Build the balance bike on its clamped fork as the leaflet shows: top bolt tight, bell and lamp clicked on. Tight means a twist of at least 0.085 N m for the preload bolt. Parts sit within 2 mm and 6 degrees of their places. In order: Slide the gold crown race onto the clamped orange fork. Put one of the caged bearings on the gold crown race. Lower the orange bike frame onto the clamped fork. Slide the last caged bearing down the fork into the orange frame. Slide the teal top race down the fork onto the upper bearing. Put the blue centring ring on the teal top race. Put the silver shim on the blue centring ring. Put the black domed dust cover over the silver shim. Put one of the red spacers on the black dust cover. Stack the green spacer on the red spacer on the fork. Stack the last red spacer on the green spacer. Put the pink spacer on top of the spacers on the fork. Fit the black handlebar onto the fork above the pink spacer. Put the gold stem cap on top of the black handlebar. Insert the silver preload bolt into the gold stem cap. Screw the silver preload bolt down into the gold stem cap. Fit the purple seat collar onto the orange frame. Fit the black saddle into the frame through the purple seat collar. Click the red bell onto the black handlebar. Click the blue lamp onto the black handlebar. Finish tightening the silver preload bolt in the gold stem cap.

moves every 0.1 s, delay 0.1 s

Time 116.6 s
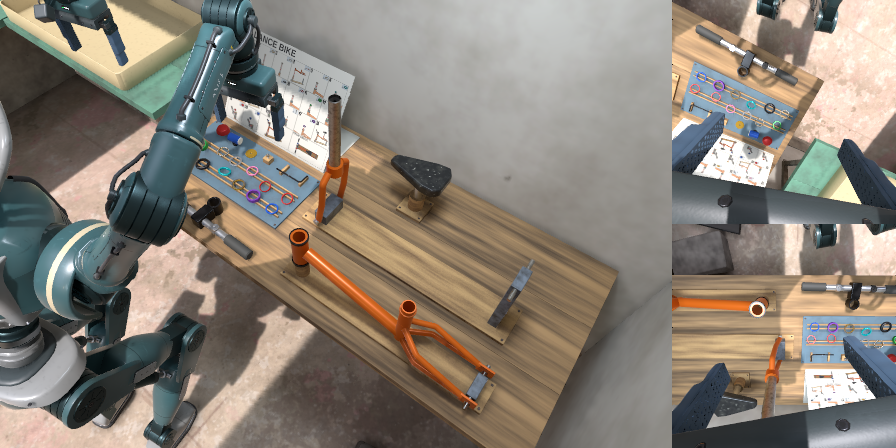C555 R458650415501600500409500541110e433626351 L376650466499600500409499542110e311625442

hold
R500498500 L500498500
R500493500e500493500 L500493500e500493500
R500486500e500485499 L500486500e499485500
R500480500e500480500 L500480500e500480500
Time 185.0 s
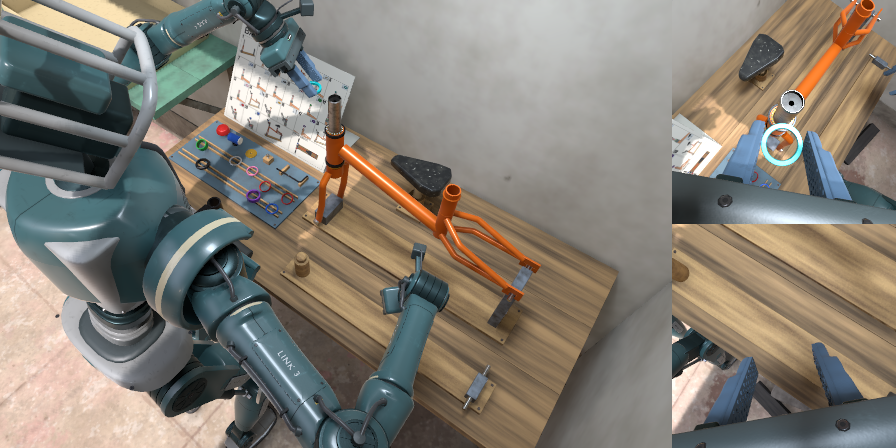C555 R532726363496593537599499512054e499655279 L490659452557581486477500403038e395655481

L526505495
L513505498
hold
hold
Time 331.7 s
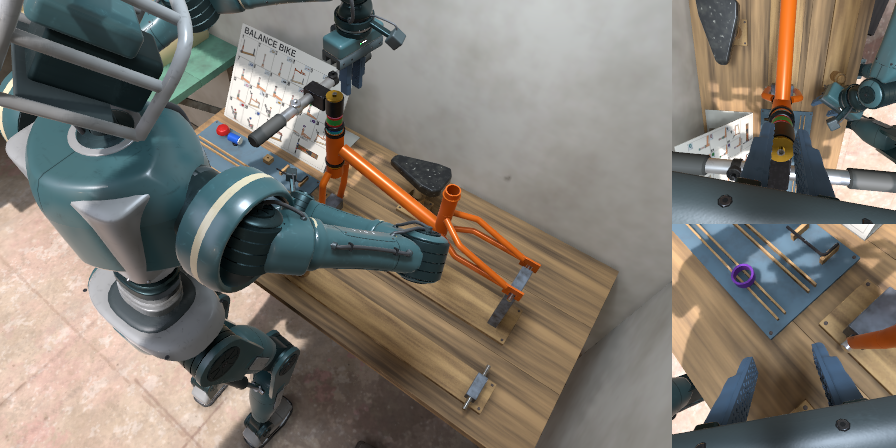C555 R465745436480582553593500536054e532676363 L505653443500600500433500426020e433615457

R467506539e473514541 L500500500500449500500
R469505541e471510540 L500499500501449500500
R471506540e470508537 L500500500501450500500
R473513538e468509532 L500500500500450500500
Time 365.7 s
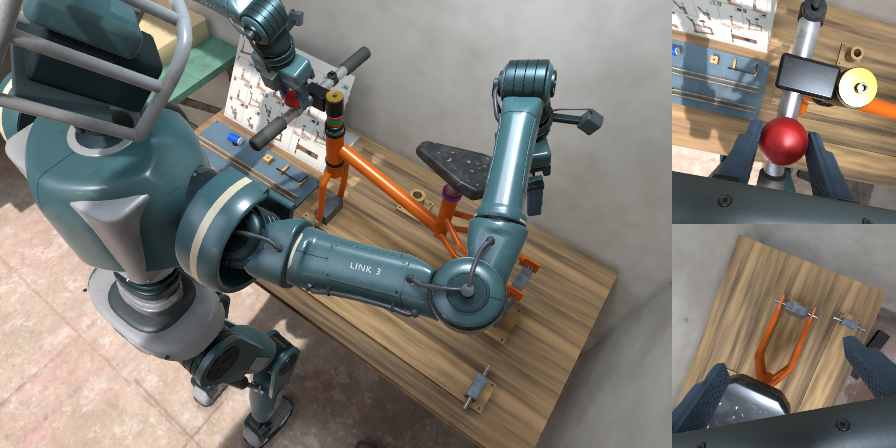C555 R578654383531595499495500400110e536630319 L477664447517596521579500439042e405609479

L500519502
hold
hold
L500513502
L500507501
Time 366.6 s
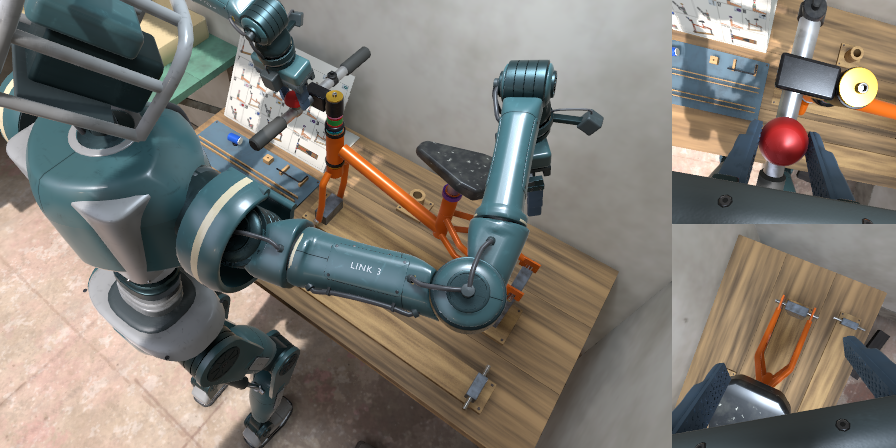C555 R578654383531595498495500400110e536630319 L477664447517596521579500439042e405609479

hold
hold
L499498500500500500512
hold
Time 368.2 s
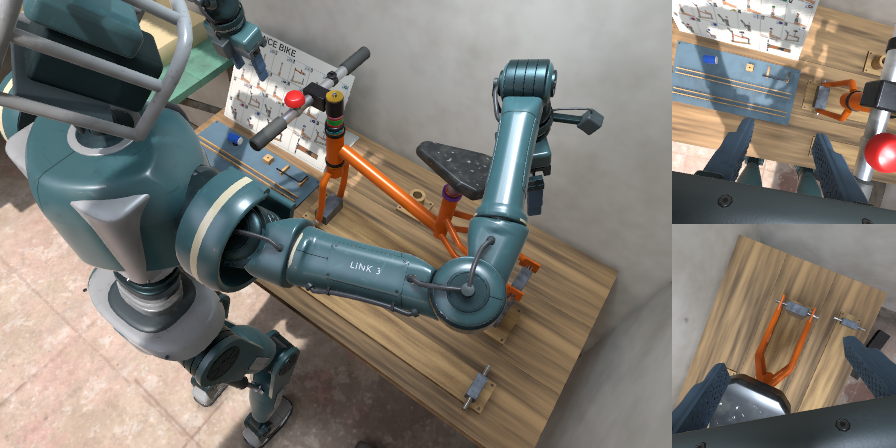C555 R578654383531595499495500400110e536630319 L453658464517596520579499438057e377610487

L477539531496498503500
L481543529495498504500
L485545528496498504500
L486546527496498503500
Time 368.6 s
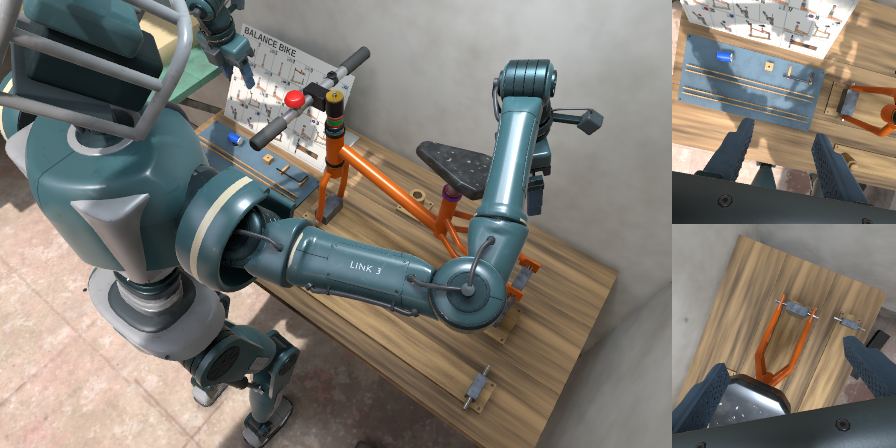C555 R578654383531595498495500400110e536630319 L442677479512598515580499440057e364622491

L486546527496498503500
L487546527497498503500e492519501
L487546526497498502500e493515500
L487546526496498502500
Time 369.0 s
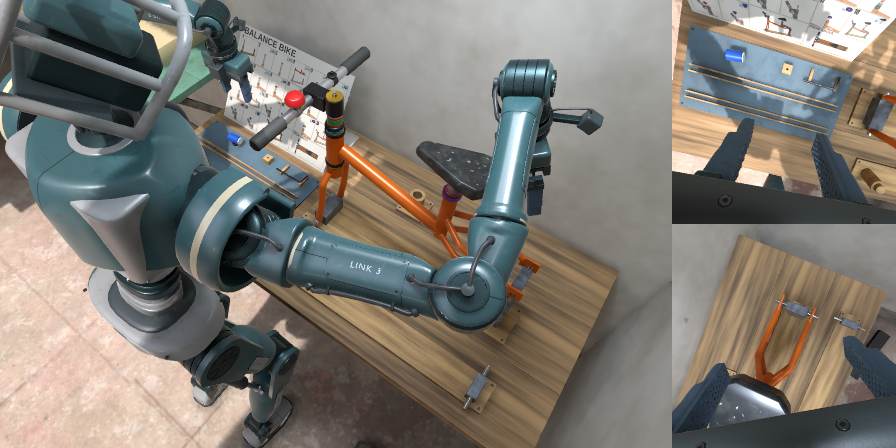C555 R578654383531595498495500400110e536630319 L437695490507599510582500443057e359632492

L487546527496498503500
L487546527497498503500
L487546526497499502500
L487546526496498502500
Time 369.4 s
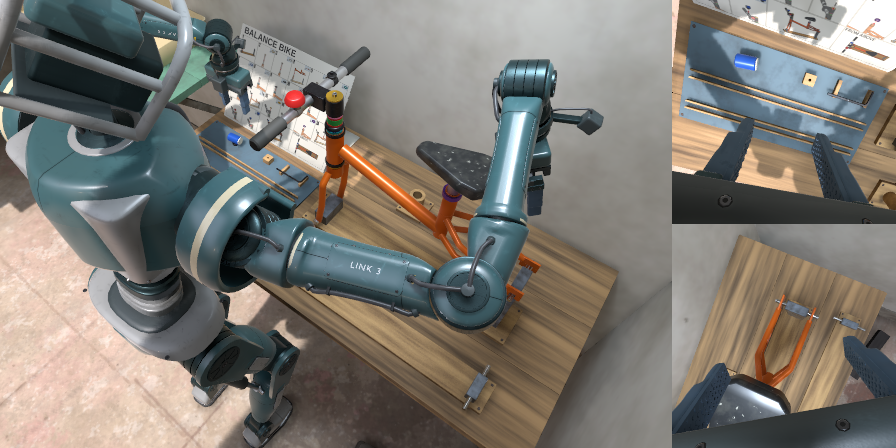C555 R578654383531595498495500400110e536630319 L431718504503600503584500445057e358640492

L487545526496498503500
L487546526496498503500
L487546525496498503500
L487547522
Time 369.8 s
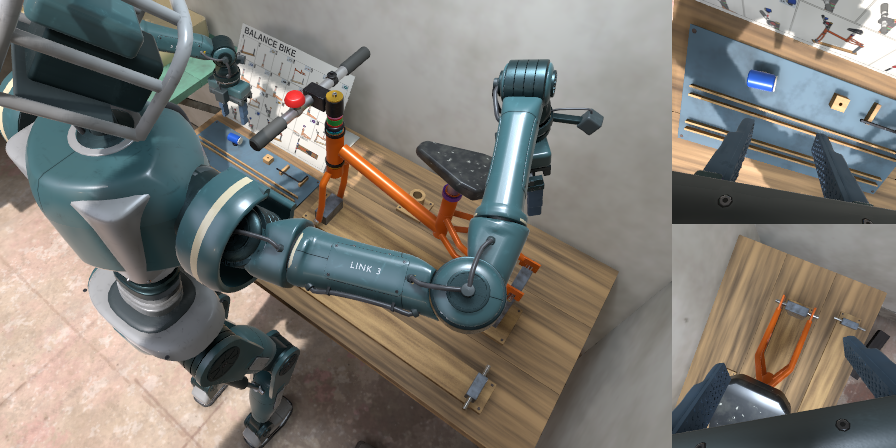C555 R578654383531595498495500400110e536630319 L426739515498600497585500448057e363650492

L488547519
L491540514
L494530509
L497516505
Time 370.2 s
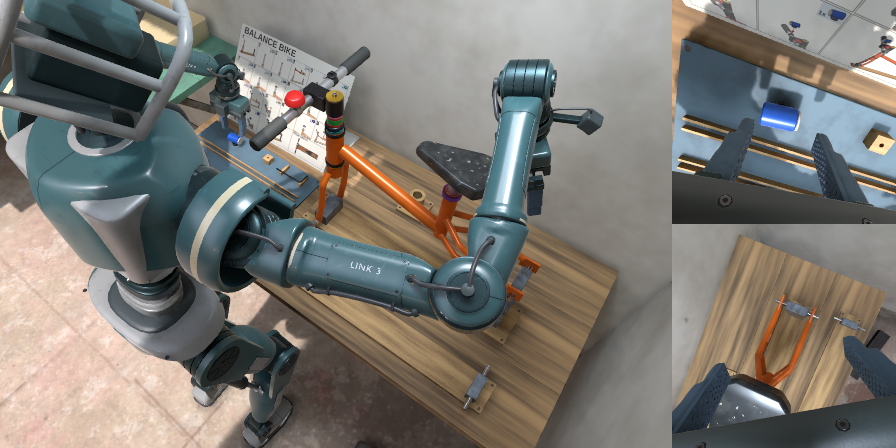C555 R578654383531595498495500400110e536630319 L422757523497600495586500448057e370662490

L499505502
L500500500
hold
L500501500
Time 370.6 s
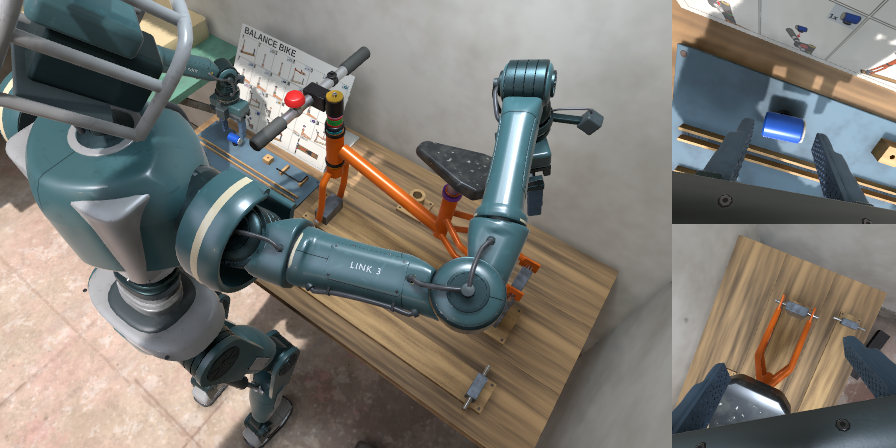C555 R578654383531595498495500400110e536630319 L421760524497600496586500448057e371664489

L499509499
L499517497500501500500
L500518498
L500515499
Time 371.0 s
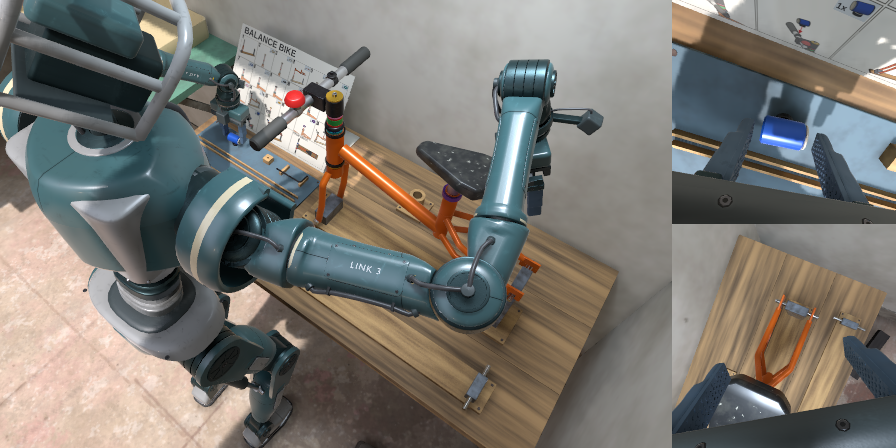C555 R578654383531595498495500400110e536630319 L421765523497600496585500448057e372667488

L500509500
hold
hold
L500500500500500500460
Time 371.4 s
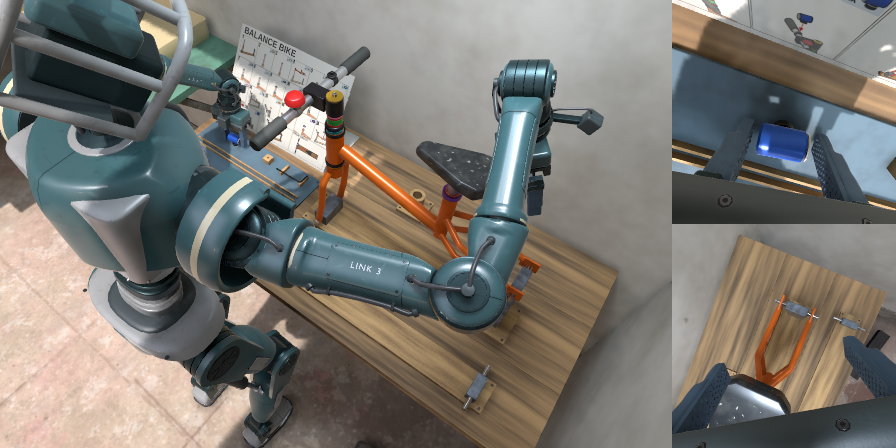C555 R578654383531595498495500400110e536630319 L421768523497600496585500448057e374669487

L500500500500500500460
L500500500500500500460
L500500500500500500460
L500500500500500500490
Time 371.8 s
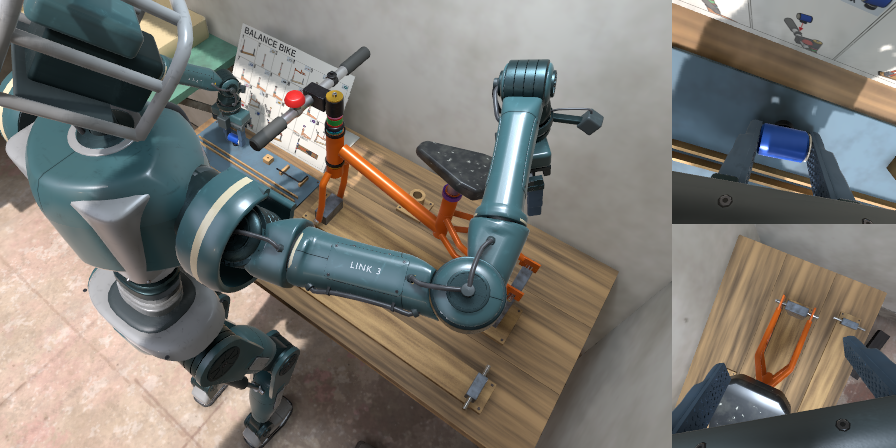C555 R578654383531595498495500400110e536630319 L421768523497600496585500448042e374669487

L500500500500500500490
L500500500500500500490
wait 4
L501484500
L503469499500501500500e488477508
L505467496499507500500e491476508
L507474493499513500500
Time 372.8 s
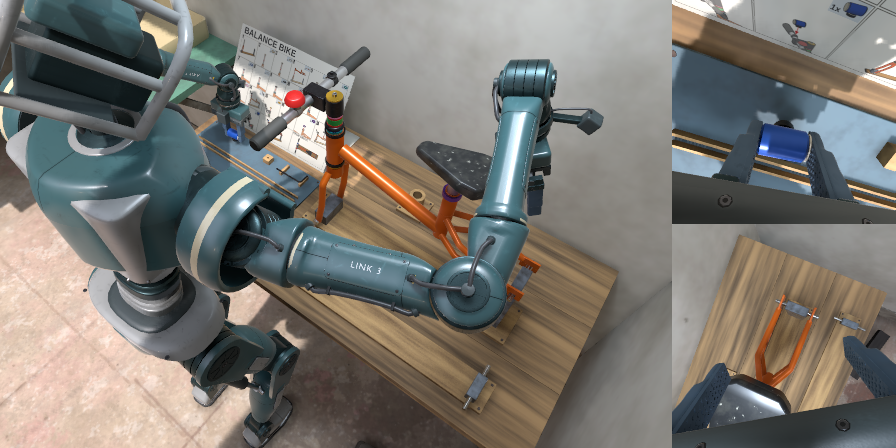C555 R578654383531595498495500400110e536630319 L422761523498600496585500447041e372664489

L510477492500516500500
L512476491500518500500
L513475490499519500500
L513475490499518500500
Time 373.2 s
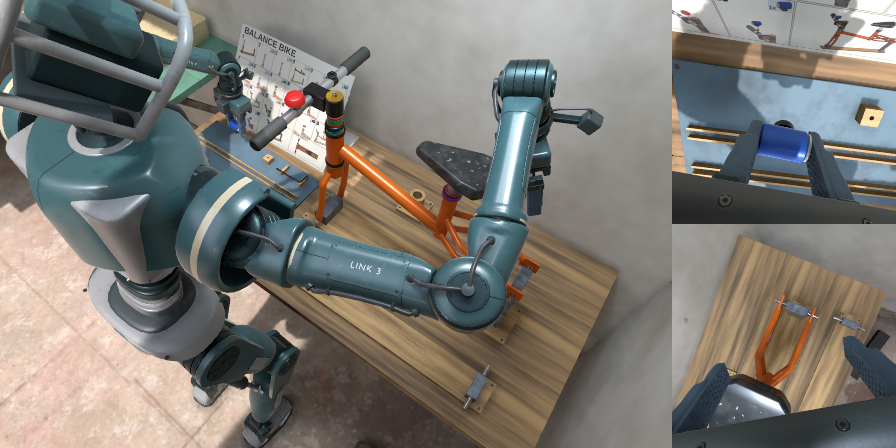C555 R578654383531595498495500400110e536630319 L426750519497600497570500429041e369657491

L513475490500518500500
L513475490500519500500
L513475490500519500500
L513475489499519500500
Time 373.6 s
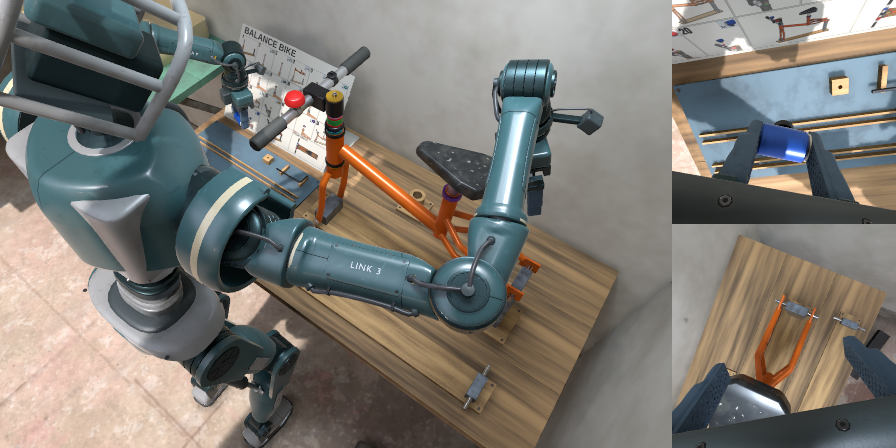C555 R578654383531595498495500400110e536630319 L430740515496600498550500413041e369652492

L513475489499519500500
L513475490500518500500
L513475490500519500500
L514475490500519500500
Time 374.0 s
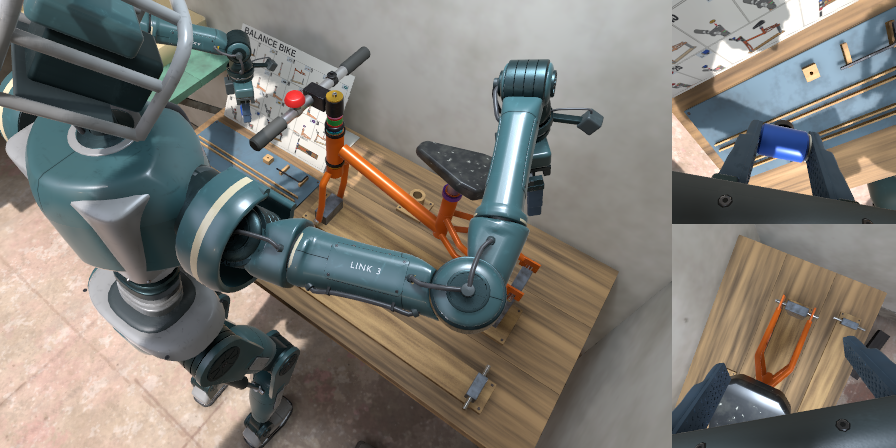C555 R578654383531595498495500400110e536630319 L436729510495600499523500403041e371646493

L514475491500518500500
L514475491499518501500
L514475491499519501500
L514476491500519500500
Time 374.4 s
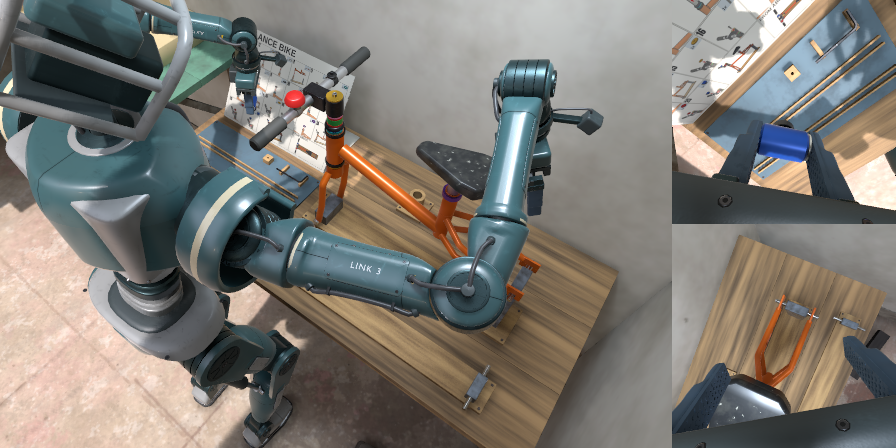C555 R578654383531595498495500400110e536630319 L442717505495600501491500400041e373642493

L515475491500519499500
L515474492500519500500
L515475493500519500500
L516475493499518500500e511485498
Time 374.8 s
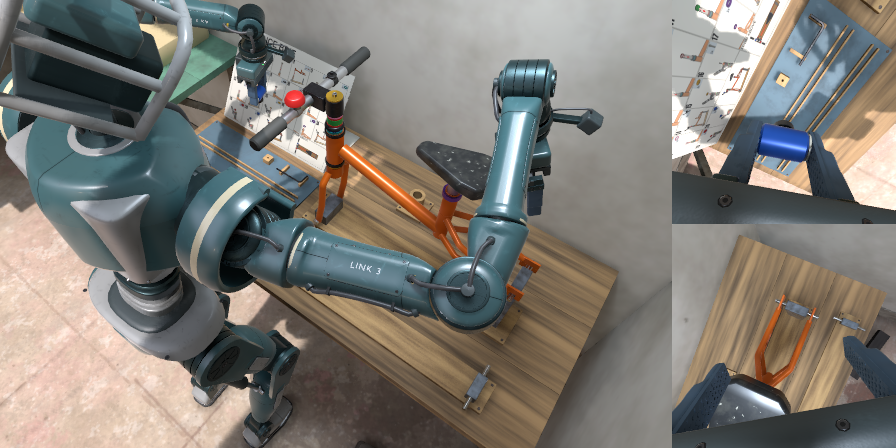C555 R578654383531595498495500400110e536630319 L448706501495600502462500408041e377637493

L515475493499518500500
L515475494500519500500
L516475494500519500500
L517475494500519500500
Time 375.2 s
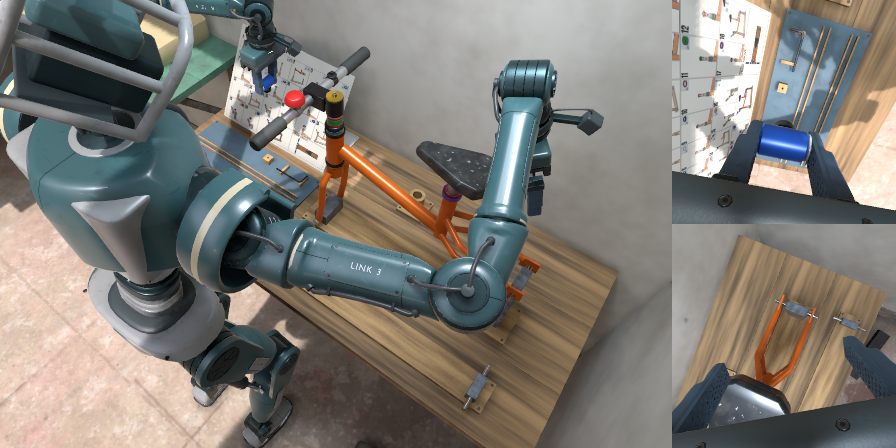C555 R578654383531595498495500400110e536630319 L454696498496600503440500420041e382631492

L517475494500519500500
L517476494500518500500
L517475494500518500500
L516475495500519500500
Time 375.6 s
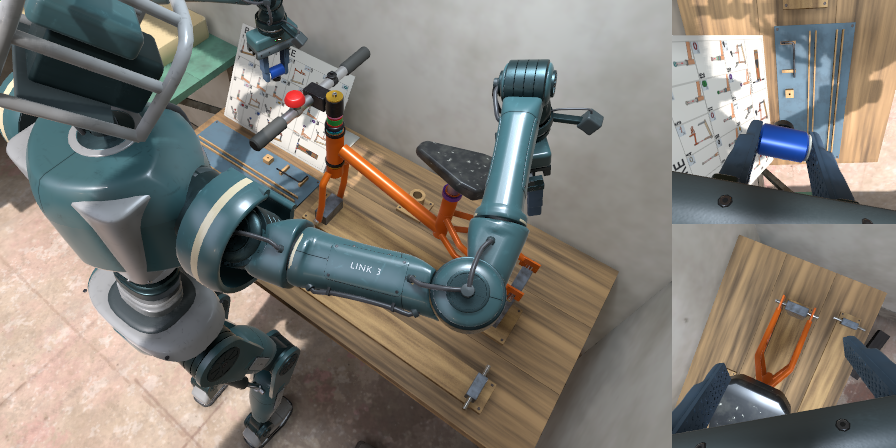C555 R578654383531595498495500400110e536630319 L463683495497600504417500444041e389627490

L516475495500519500500
L517475494500519500500
L517475494500519500500
L516476495500518500500
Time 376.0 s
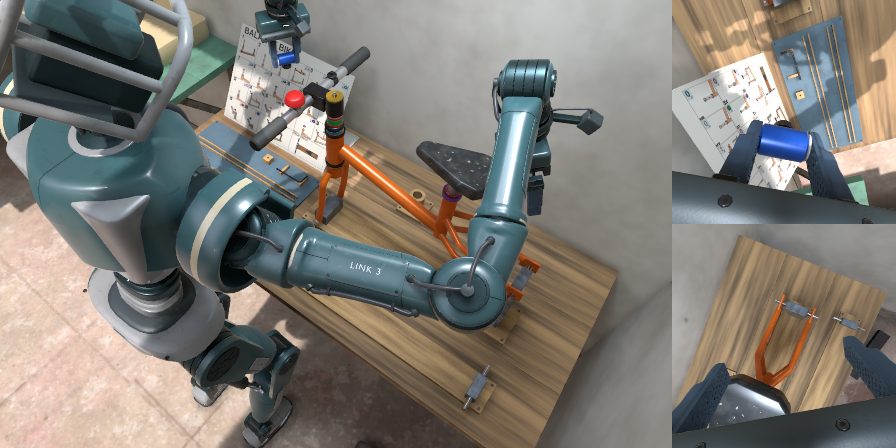C555 R578654383531595498495500400110e536630319 L470672493498600505405500470041e395622488

L516479495500519500500
L516482494500519500500
L516484493500519500500
L518486492500519500500
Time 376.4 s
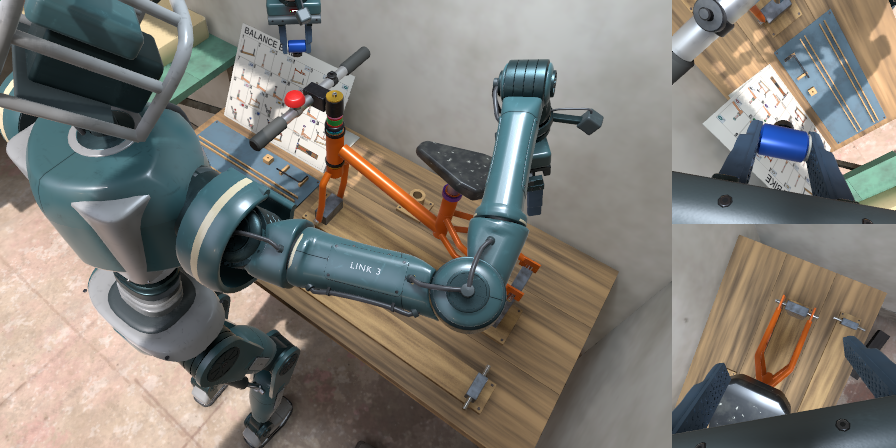C555 R578654383531595498495500400110e536630319 L477663490500600506400500498041e402619484

L524487489500519500500
L530488485500519500500
L533492483500519500500
L533497483500519499500
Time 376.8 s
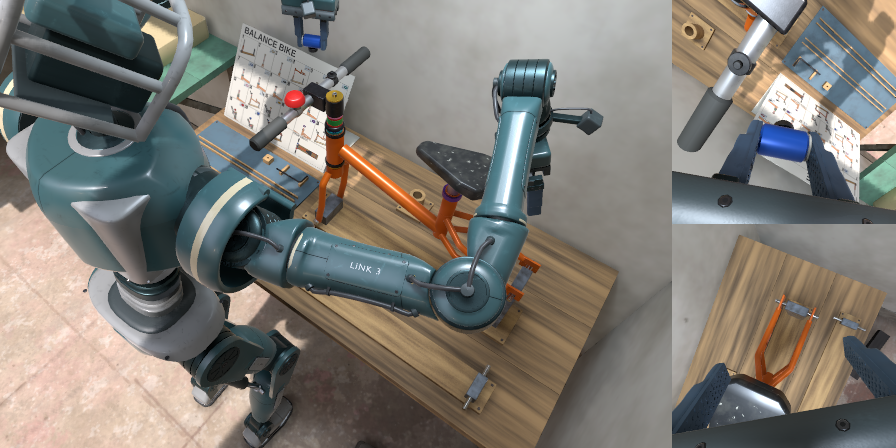C555 R578654383531595498495500400110e536630319 L487657485501600505404500527041e412617478

L531501484500518499500
L529502484500518500500
L523503486500515500500
L516503491500510500500
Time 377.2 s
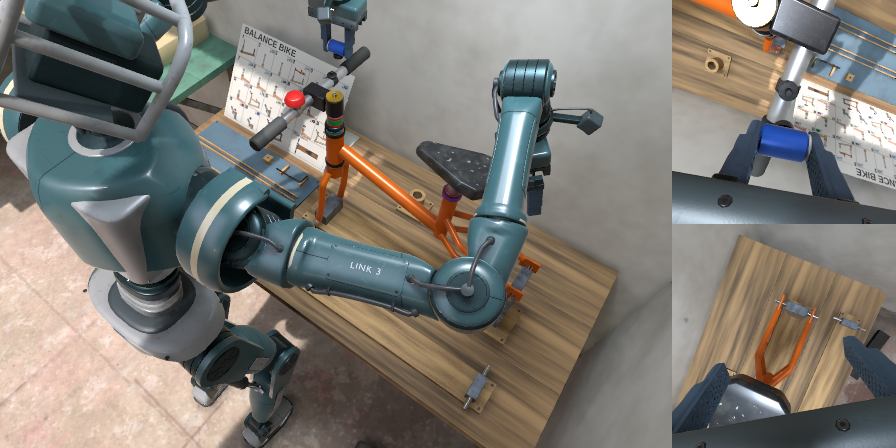C555 R578654383531595498495500400110e536630319 L501656477503600504416500554041e426618467

L508502496500505499500
hold
L500500500500500500500
hold
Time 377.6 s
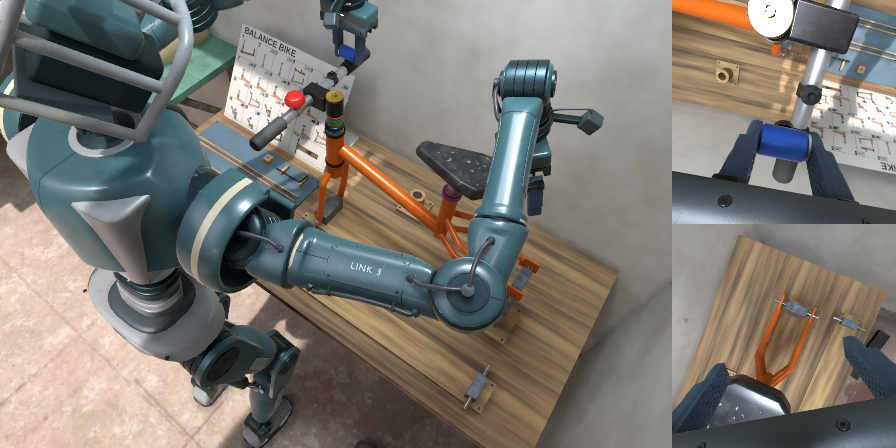C555 R578654383531595498495500400110e536630319 L505657474504600504421500562041e430619463

hold
L492500497
L484500494
L480500493500501500500
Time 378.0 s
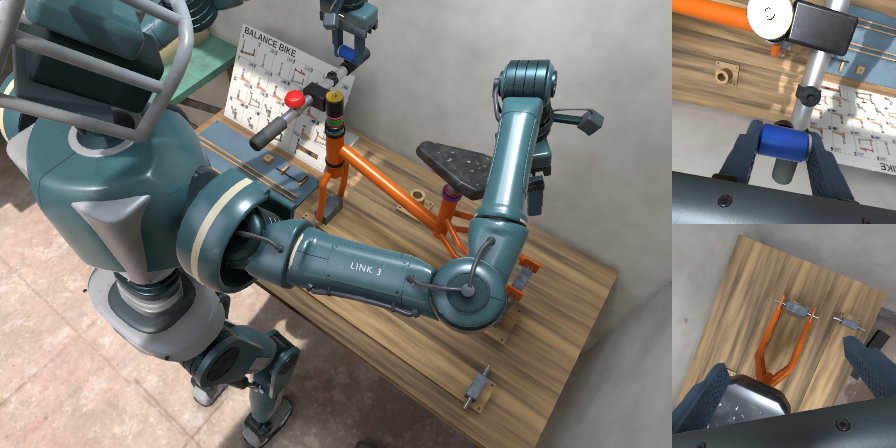C555 R579654383531595498495500400110e536630319 L504658474503600504421500562041e429619464

L481500492
L488502495
L494505498
L498507499
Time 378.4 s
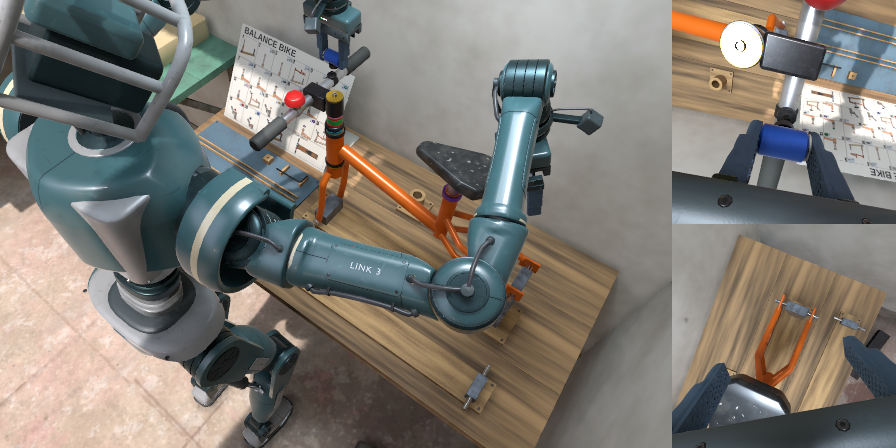C555 R578654383531595498495500400110e536630319 L496658471503600505422500562041e421618472

L500507500
L500507500
L500507500
L500505500
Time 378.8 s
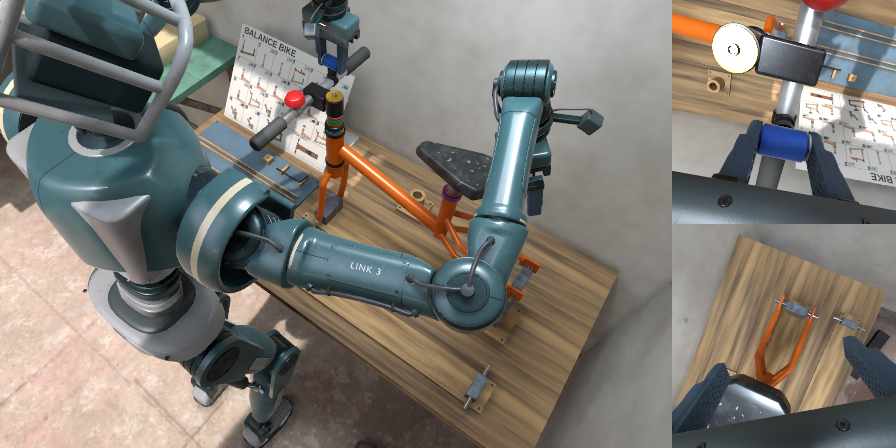C555 R578654383531595498495500400110e536630319 L496661471503600504422500562041e420619473

hold
hold
L500509500
L500513500
L500517500
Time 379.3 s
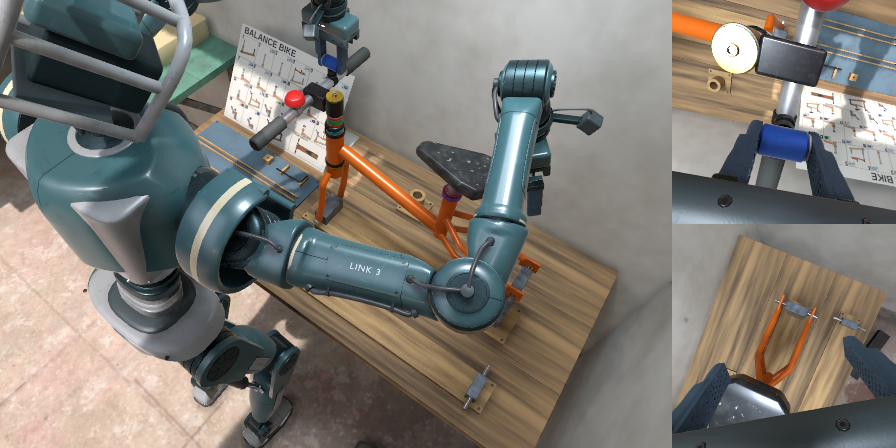C555 R578654383531595499495500400110e536630319 L496661471504600505422500562041e420619473

L501521500
hold
hold
hold
L500515500
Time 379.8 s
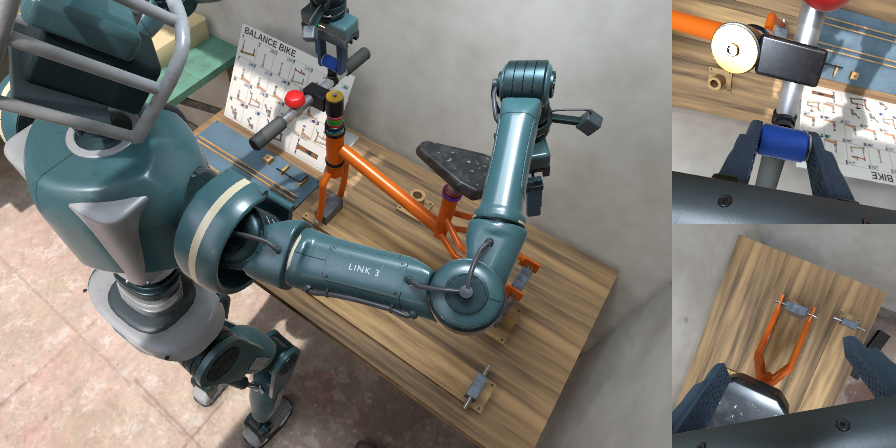C555 R578654382531595499495500400110e536630319 L496661471505600506422500562041e420619474

L500509500
L500503500
L500498500
L500497500
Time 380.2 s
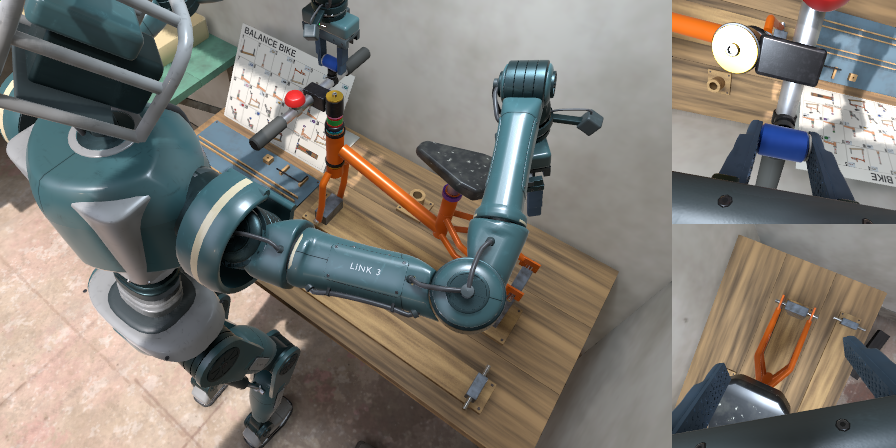C555 R578654383531595498495500400110e536630319 L496661471503600504422500562041e420619473

L500497500
hold
hold
L500504500
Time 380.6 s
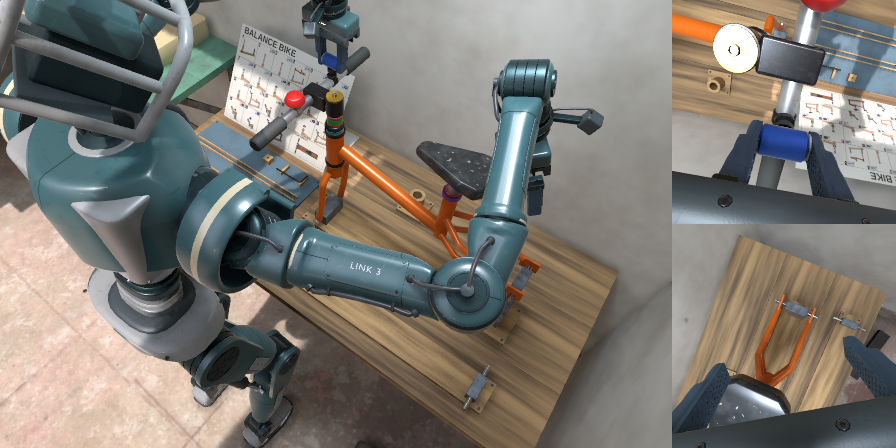C555 R578654383531595498495500400110e536630319 L496660471503600504422500562041e420619473

L500509500
L500511500
L500515500
L500519500
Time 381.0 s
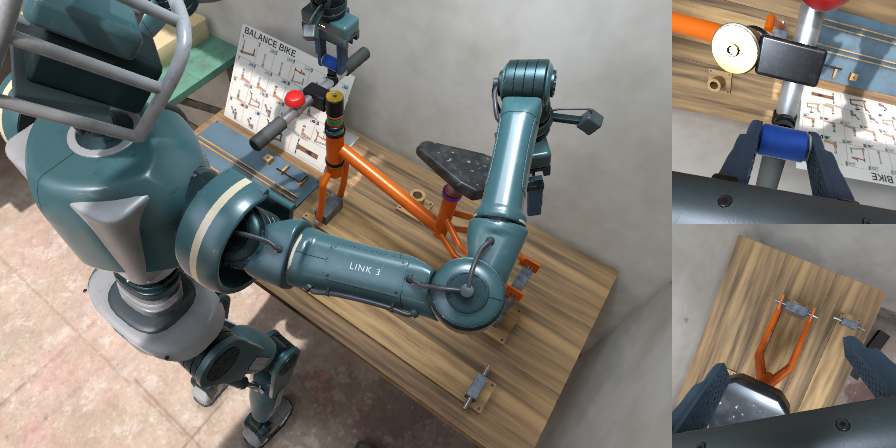C555 R578654383531595499495500400110e536630319 L496661471504600505422500562041e420619473

L500523500
L500524500
hold
hold
L500517500
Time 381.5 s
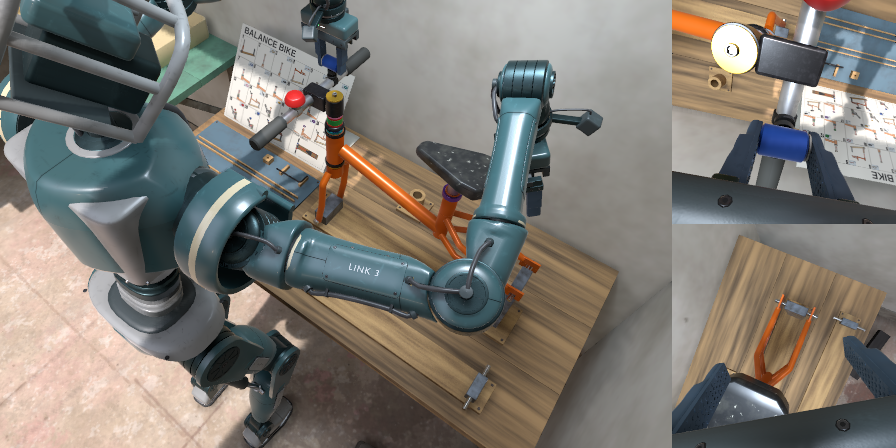C555 R578654382531595499495500400110e536630319 L496661471505600506422500562041e419619474

L500510500
L500503500
L500498500
L500497500
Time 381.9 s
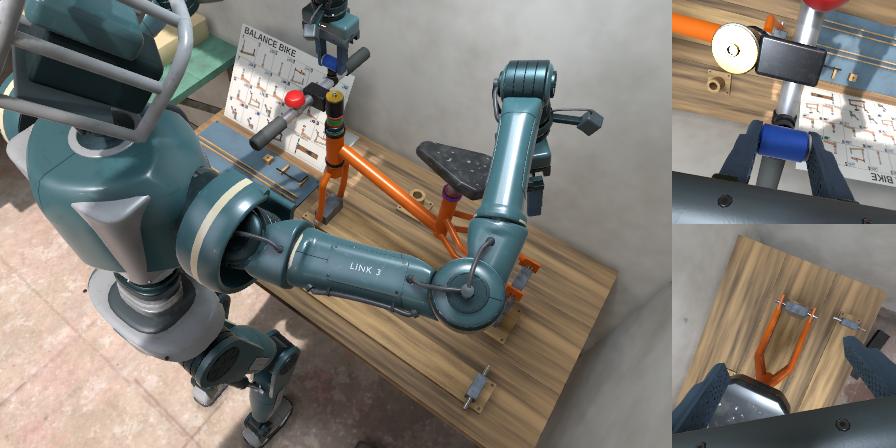C555 R578654383531595498495500400110e536630319 L496661471503600504422500562041e420619473

L500497500
hold
hold
L500505500
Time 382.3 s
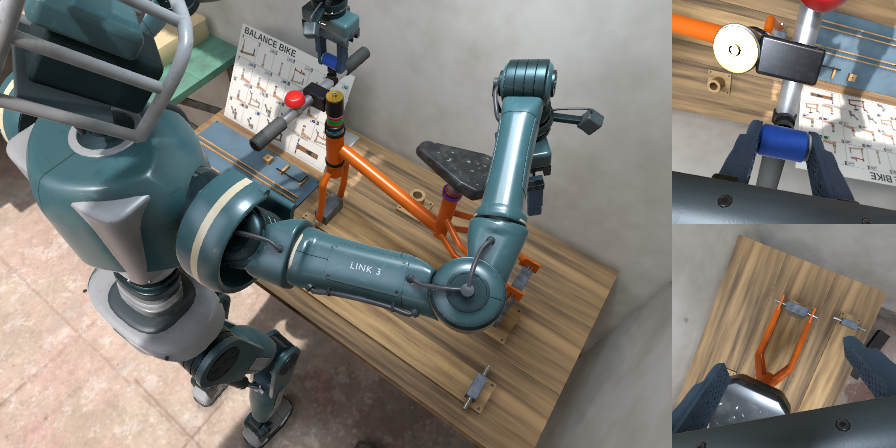C555 R578654383531595498495500400110e536630319 L496660471503600504422500562041e420619473

L500510500
L500513500
L500517500e499504503
L500522501
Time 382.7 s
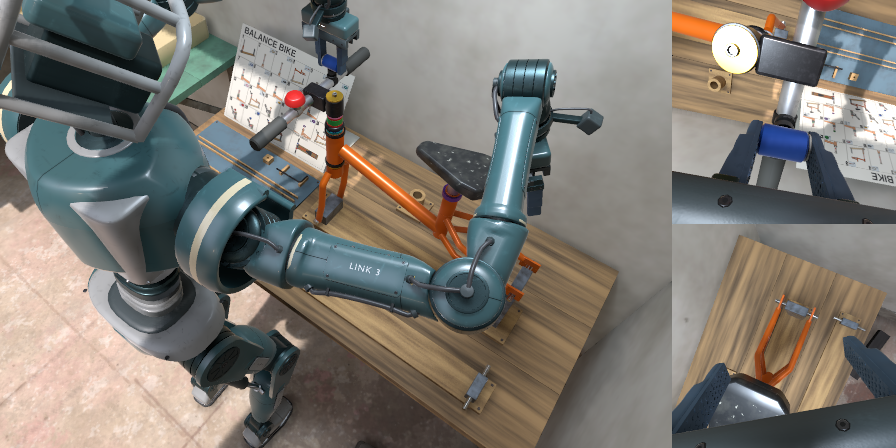C555 R578654382531595499495500400110e536630319 L496661471504600505422500562041e420619474

L500527501
L500528501
hold
hold
L500520500
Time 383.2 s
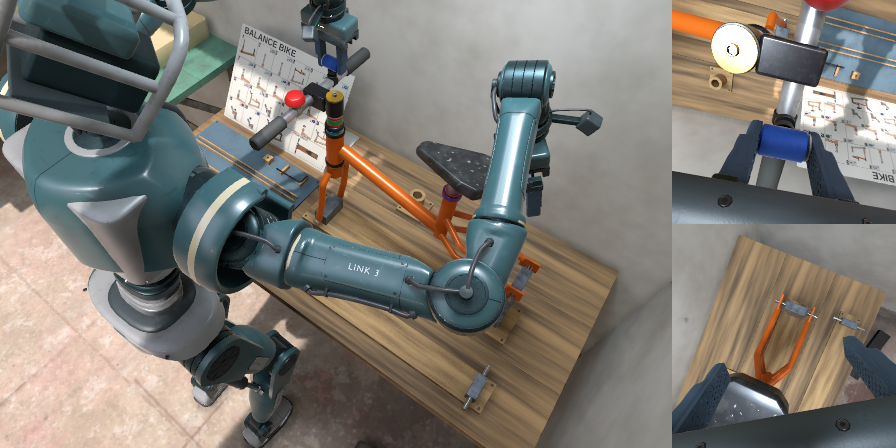C555 R578654382531595499495500400110e536630319 L496661471506600505422501562041e419619474

L500512500
L500504500
L500498500
L500497500
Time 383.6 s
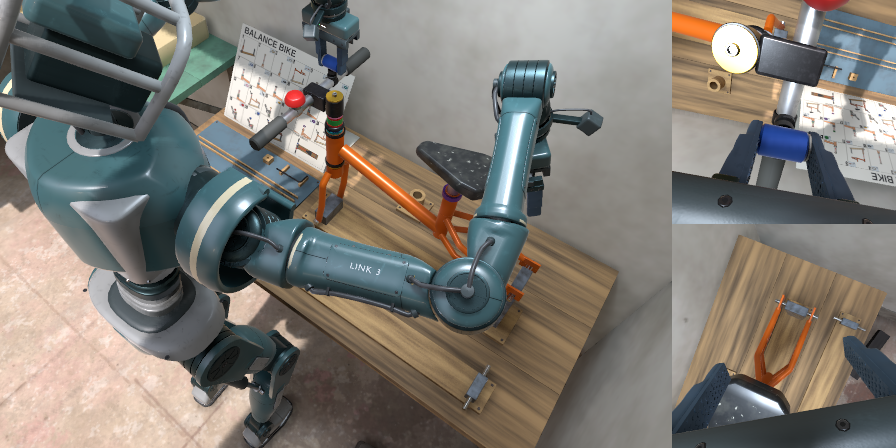C555 R578654383531595498495500400110e536630319 L496661471503600504422500562041e420619473

hold
hold
L500499500
L500500500
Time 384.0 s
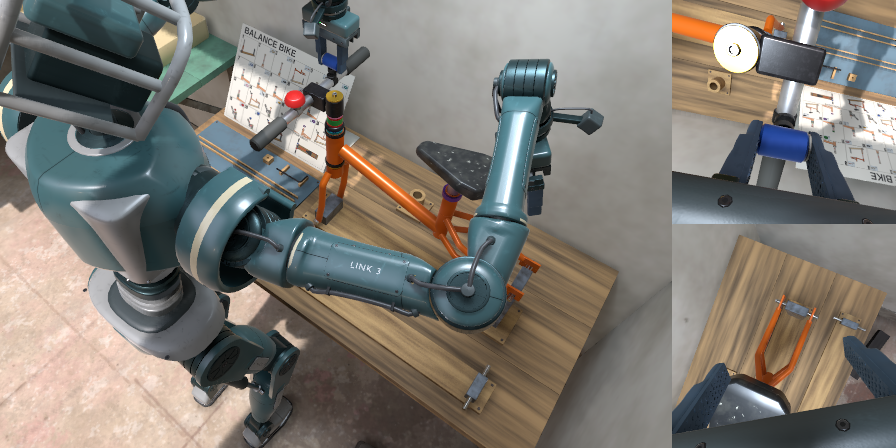C555 R578654383531595498495500400110e536630319 L496660471503600504422500562041e420618473

L500502500
L499505501
L499507501
L500507500
hold
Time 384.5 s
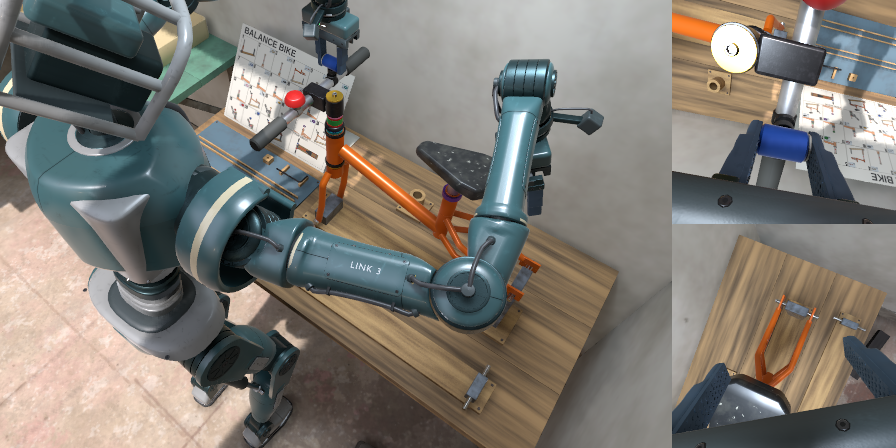C555 R578654383531595498495500400110e536630319 L496661471504600504422500562041e420619473

hold
L500502500
L500498500
L499499501
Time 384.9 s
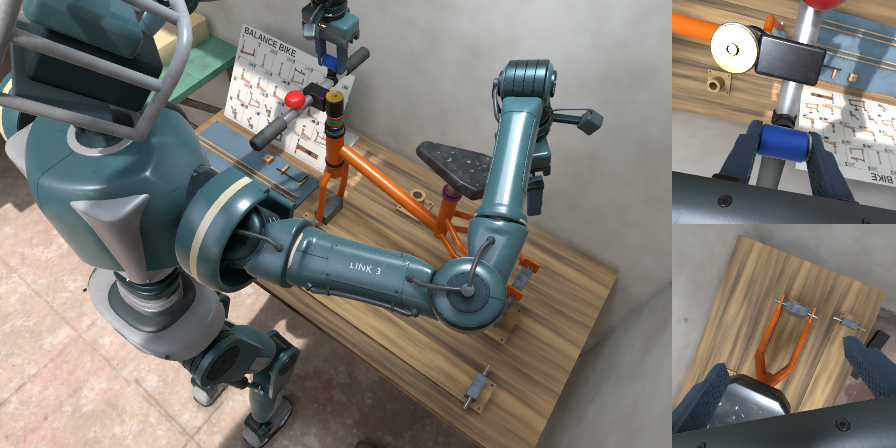C555 R578654383531595498495500400110e536630319 L496661471503600504422500562041e420619473

L499501500
L499505500
L500507501
L500505501
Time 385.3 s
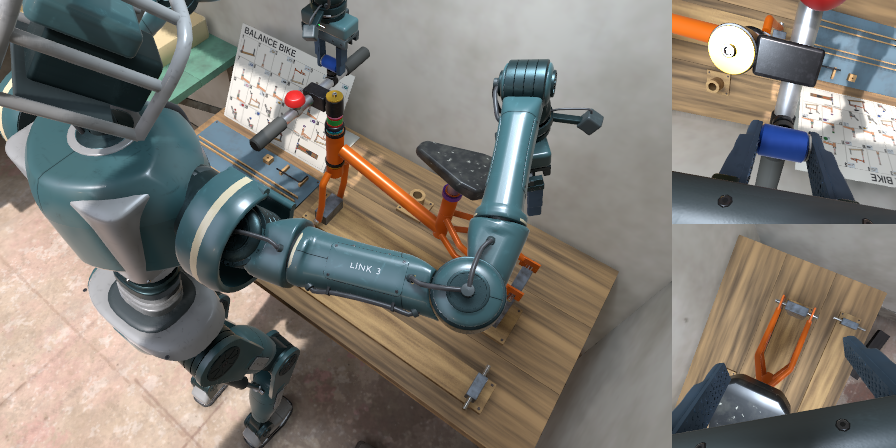C555 R578654383531595498495500400110e536630319 L495662471503600504422500562041e419619474

L500502501
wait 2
L500507501
L500512501
L500516501
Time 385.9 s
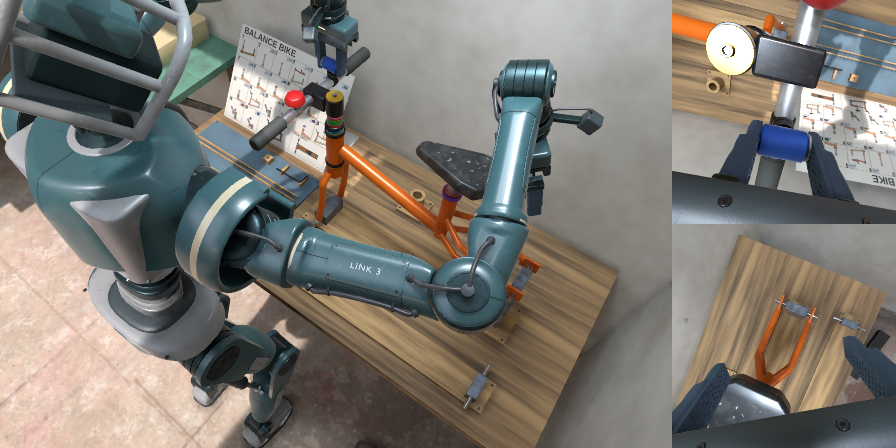C555 R578654383531595499495500400110e536630319 L495662471504600504422500562041e419619474

L500519501
L500520501
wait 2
L500514501
L500508501
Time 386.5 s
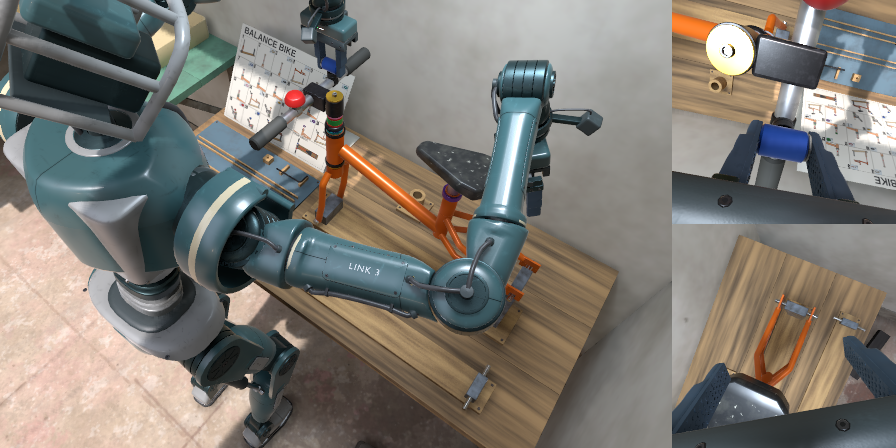C555 R578654382531595499495500400110e536630319 L496663471505600504422502562041e419620475

L500502501
L500498501
L499497501
hold
